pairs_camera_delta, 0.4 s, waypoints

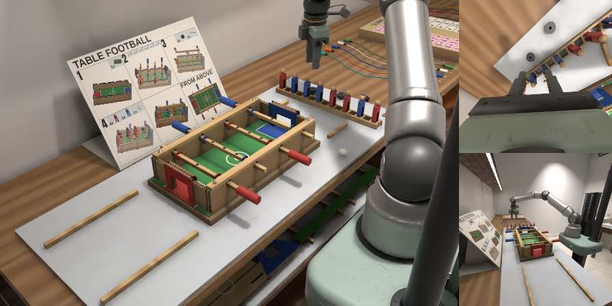R 253 -278 1427, 3 83 56, 21 54 -81, 42. Base. Camera 715, -4 -82 -57

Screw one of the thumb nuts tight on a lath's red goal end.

position x=+9 y=+33 z=+42 rotation rx=+0.2 ry=-4.4 rz=-3.1 | base forward=+0 left=+0 turn_left=+0.0
